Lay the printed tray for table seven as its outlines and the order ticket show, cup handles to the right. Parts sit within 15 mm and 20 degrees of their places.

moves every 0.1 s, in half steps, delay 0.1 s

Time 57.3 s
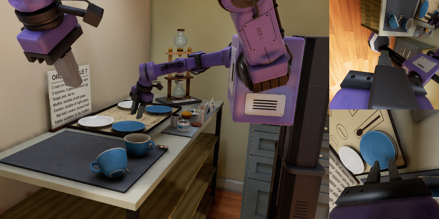C516 R469595557475594522576534445026e538539609 L457528389515585551534447577000e530479382

R509492343484478491500e430510434
R507492343484478491500e432512428
R507492343483478493500e435512423
R509492343483478493500e439512418
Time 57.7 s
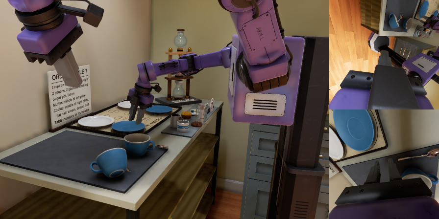C516 R470594535477596513583526451026e529540601 L457528389515585551534447577000e530480382

R510490342483478495500e443510413
R510490342483478495500e448514407
R510490342483478495500e454514403
R510492342483478495500e460516399
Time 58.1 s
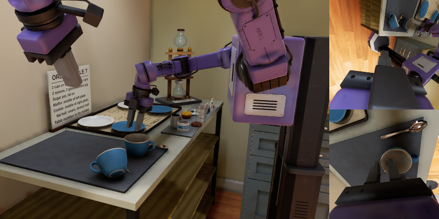C516 R472593510479598501589519460026e519542587 L457528389515585551534447577000e530480382

R509492343482478497500e467516397
R509492343482478497500e473516393
R509490343481480499500e480516392
R509490343481480499500e486514388
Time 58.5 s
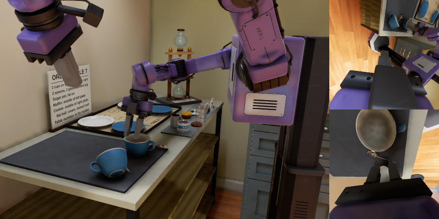C516 R473592481483598489595513470026e512545566 L457528389515585551534447577000e530479382

R509490348483480499500e492510388
R507492369485482500500e499506404
R506494398487486501500e501504425
R502496438e503504456
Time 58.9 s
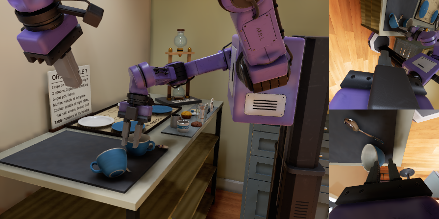C516 R474590459485597479597510479026e511546549 L457528389515585551534447577000e530479382

R499498471495496502500
hold
hold
R500500500
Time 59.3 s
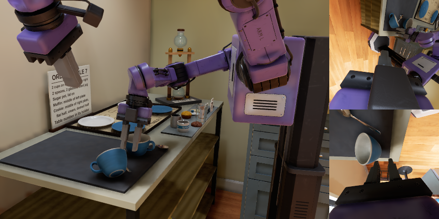C516 R474590455485596477598510481026e511546547 L457528389515585551534447577000e530480382

hold
hold
R501488498493498495500
R502478501486498488500
R494474508474498478500
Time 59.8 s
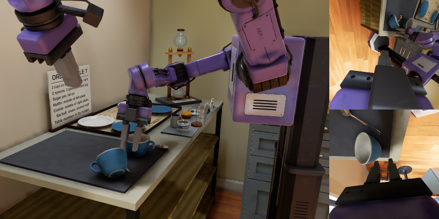C516 R474589455487596474598508481026e511546547 L457528389515585551534447577000e530480382

R487476521467498471500
R481484531461498469500e513538547
R476492538460498466500e518544544
R475498539460498466500e521546539
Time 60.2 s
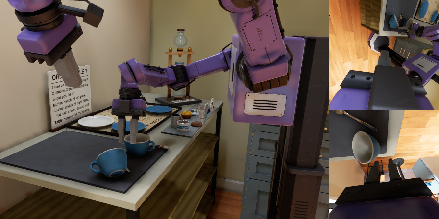C516 R473586458501591459598491482026e512549552 L457528389515585551534447577000e530480382

R472502540460496466500e520540530
R473502539460496466500e518536520
R472502540462496467500
R476502536465498470500
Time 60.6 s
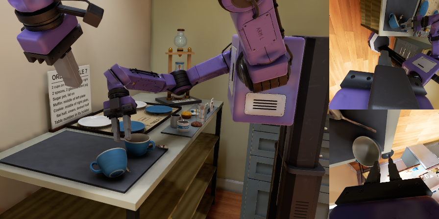C516 R468586464518578440595470488026e515556558 L457528389515585551534447577000e530480382

R481500529471498477500
R489500517482500486500
R494500508
R499500502497500497500
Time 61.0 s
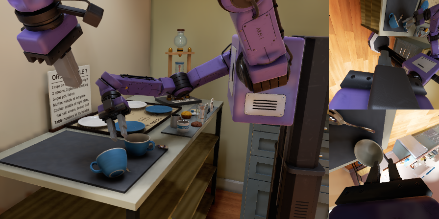C516 R465586469527565429590457495026e517559559 L457528389515585551534447577000e530480382

hold
hold
hold
hold
R508516492
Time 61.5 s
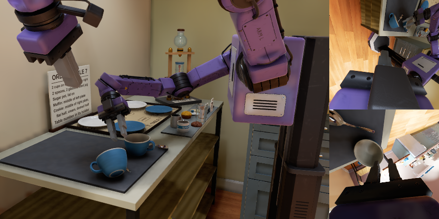C516 R465586469528564429590456495026e517559559 L457528389515585551534447577000e530480382

R516534483
R524552473e516528487
R528558470e518532484
R523550475e517528485
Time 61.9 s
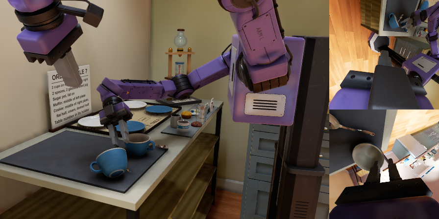C516 R468591466528564429590456495026e518561558 L457528389515585551534447577000e530480382

R518536482
R510520491
hold
hold
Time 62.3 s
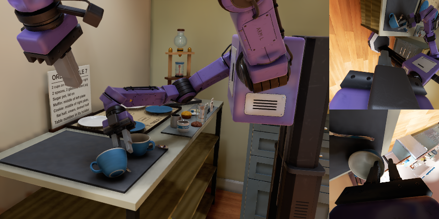C516 R470597463528564429590456495026e520565556 L457528389515585551534447577000e530480382

R500500500502500501474
hold
hold
hold
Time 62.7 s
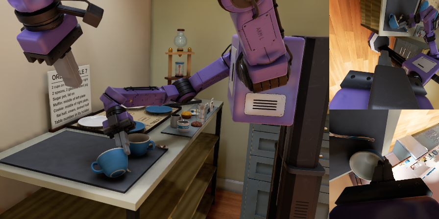C516 R470597463528565429590456495006e520565556 L457528389515585551534447577000e530480382

R502496501
R502482501
R500464500
R500440500
R499428502e487478510
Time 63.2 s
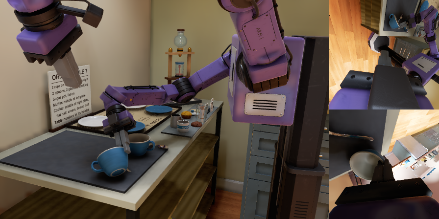C516 R470594463528565429590456495006e519563557 L457528389515585551534447577000e530480382

R501440503
hold
hold
hold
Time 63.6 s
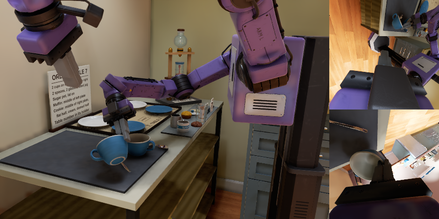C516 R471586463528565430590456495006e517561558 L457528389515585551534447577000e530480382

R500498500497500501500
hold
hold
hold
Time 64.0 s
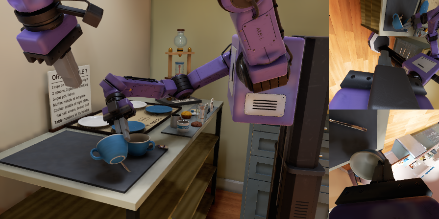C516 R470586463528565429590456495006e518561558 L457528389515585551534447577000e530480382

R500490500500502500500
R500478500502508501500
R497446501506518502500
R495420507510528506500e489472537
R494406534513538505500e492466562
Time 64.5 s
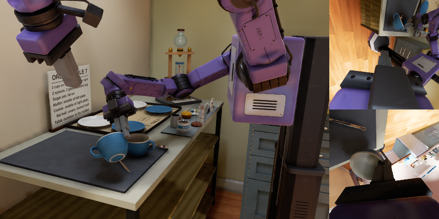C516 R470583463525566429590456491006e517560559 L457528389515585551534447577000e530480382

R496412568515544506500e501466585
R500440604517546505500e517474609
R503468629518546503500e532478620
R504496642519546501500e545484621
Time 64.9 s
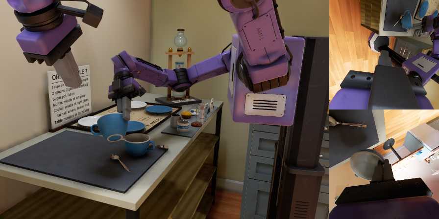C516 R469570471507572431586461467006e517554571 L457528388515584552534447577000e530480382

R504512647519548501500e555484618
R504520647520548500500e562486610
R506524648520548498500e567482604
R505524649519548497500e571478595
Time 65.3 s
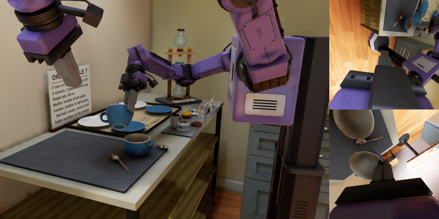C516 R470570494489579440574467442006e525552590 L457528389515584551534447577000e530480382

R507524650519548495500e572474586
R506524652519548495500e575472579
R507524650518548492500e576468573
R508524653519548491500e575468564
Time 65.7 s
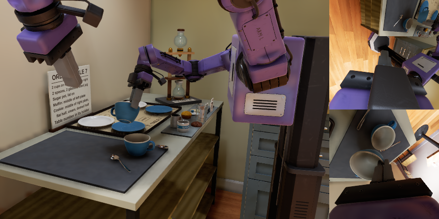C516 R471574521475586455552473419006e540547608 L457528389515584551534447577000e530480382

R509524651519548491500e574468557
R510524652518548488500e572468550
R510524652518548488500e567466541
R512524652516550487500e567466537
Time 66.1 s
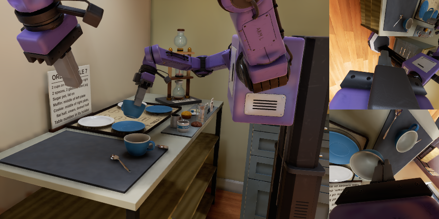C516 R473578544470591471527479406006e552542617 L457528389515584551534447577000e530480382

R512524652516550487500e563468531
R512524652515550485500e556470526
R513522651513548484500e551476519
R514520649513548484500
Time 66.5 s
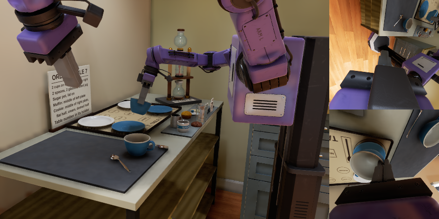C516 R475582568472595487499486401006e561537621 L457528389515585551534447577000e530480382

R516520650511548483500
R516520648511548483500
R516520648510548482500
R517520646508548482500
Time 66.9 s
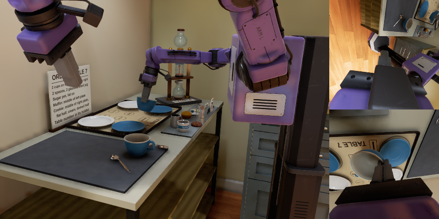C516 R477586592479598498472493404006e567534623 L457528389515585551534447577000e530479382

R517520646507548479500e504496502
R518518644506548481500e498506499
R517520641506548481500e488508497
R517520641504548480500e484508496
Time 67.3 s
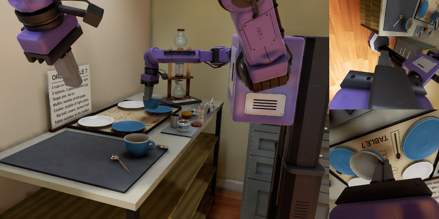C516 R479589612489599505450499413006e568533623 L457528389515585551534447577000e530480382

R518520640502548479500e473508493
R518522633501546481500e463514491
R515522619501540483500
R512526585500528489500
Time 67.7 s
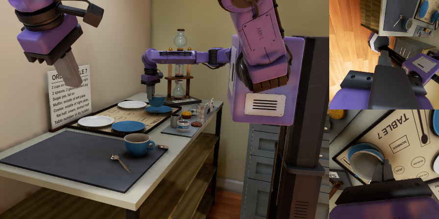C516 R482592635502600506429506430006e565534622 L457528389515585551534447577000e530480382

R507522551500514494500
R502516522
hold
hold
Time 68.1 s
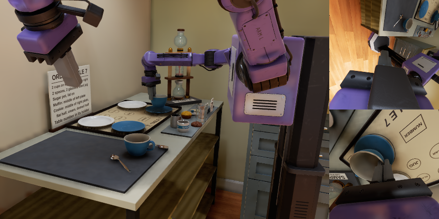C516 R484597646508600505421509439006e560536621 L457528389515585551534447577000e530480382

R501498498503500499500
hold
hold
hold
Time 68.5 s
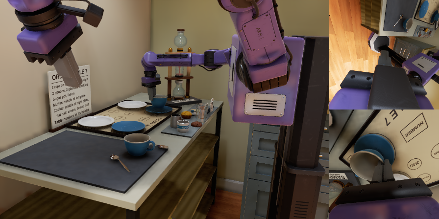C516 R484597646508599506421510439006e560536621 L457528389515585551534447577000e530480382

R500512500
R500528500
R500536500
R500532500500500500514
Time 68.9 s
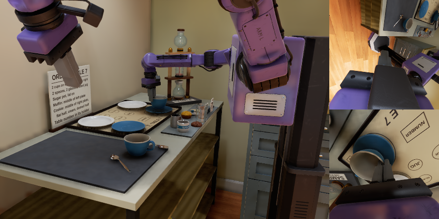C516 R484600646508599506421510439006e560537621 L457528389515585551534447577000e530480382

R500520500
R501508498
hold
hold
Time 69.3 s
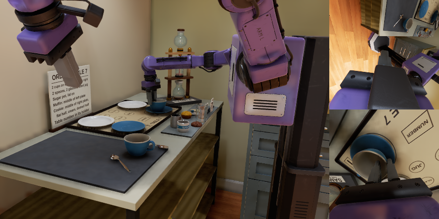C516 R484602646508599507421510439020e560538621 L457528389515585551534447577000e530480382

hold
R500492500
R499476497
R496448483500498500500
R495424461499496502500
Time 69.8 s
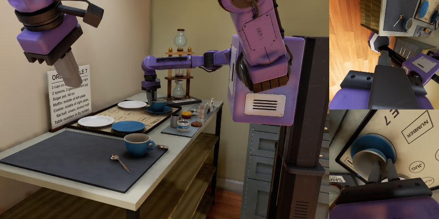C516 R484601646508599507421510439020e560537621 L457528389515585551534447577000e530480382

R494432422500490504500
R493456387502486505500e523490507
R491482360501484507500e516500504
R491494349502484505506e506506500
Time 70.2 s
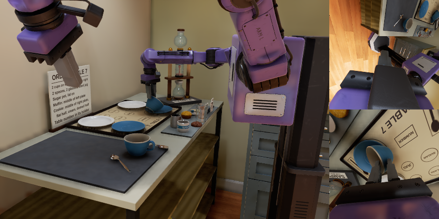C516 R482591634505600508425509435020e563534622 L457528389515585551535447577000e530480382

R492498347501482507500e496506498
R493500345501482507500e489510495
R493500345501482507500
R493500345502482505500
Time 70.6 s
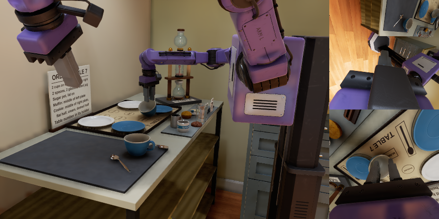C516 R481591610501600510431508428026e562535622 L457528389515585551534447577000e530479382

R492500347502482505500
R492500347502482505500e445522477
R492500347501482507500e438522472
R492498347503484508500e430526464
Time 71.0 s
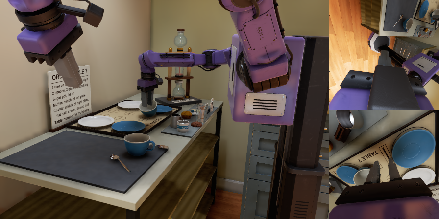C516 R480591588497599511437507423026e557537620 L457528389515585551534447577000e530479382

R491498349503484508500e423520457
R492498347504482506500e416520448
R492498347504482506500e411518437
R492498347504482506500e409516427
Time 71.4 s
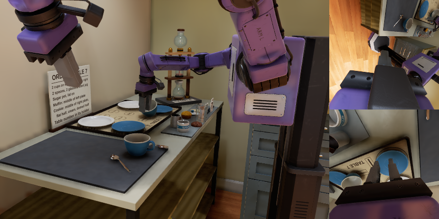C516 R478591564492599513444506417026e545541613 L457528389515585551535447577000e530480382

R491498349504482506500e410512419
R491498349504482506500e411508411
R491498349506482507500e415506402
R492498347506484507500e419502393
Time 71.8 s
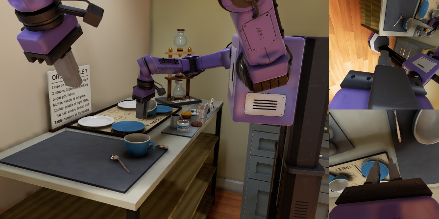C516 R476590537487598515454507412026e526543597 L457528389515585551534447577000e530480382

R492498347506484507500e427500385
R494498348504484506500e434498377
R494498354504482506500e446500376
R493498365504484506500e457498380
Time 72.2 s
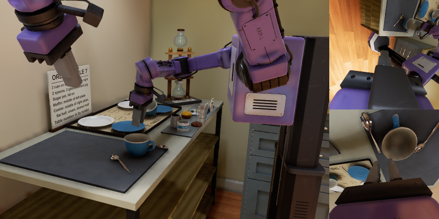C516 R475590512483597517461509408026e515543578 L457528389515585551534447578000e530480382

R494498394504488506500e472498406
R498500428503492503500
R498500462
hold
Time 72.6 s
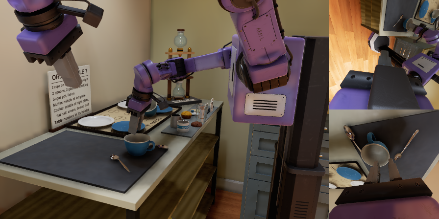C516 R474590495479596519467511406026e511542565 L457528389515585551534447577000e530480382

hold
hold
hold
hold
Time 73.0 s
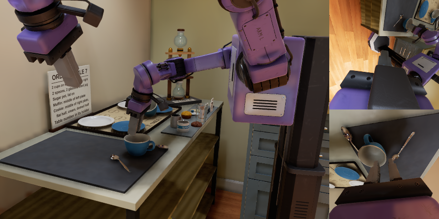C516 R474590494479596518468511406026e511542564 L457528389515585551534447577000e530480382

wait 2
R495520502
R492540503
R490562504e513542499
R491570505e515548500
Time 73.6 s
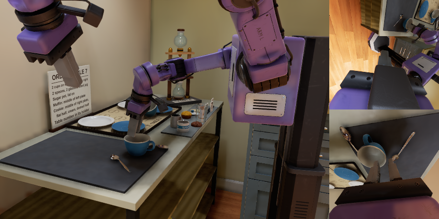C516 R473593495479596518468511406026e511545564 L457528389515585551534447577000e530480382

R493562506e515542500
R496546505e511528500
hold
R499512502
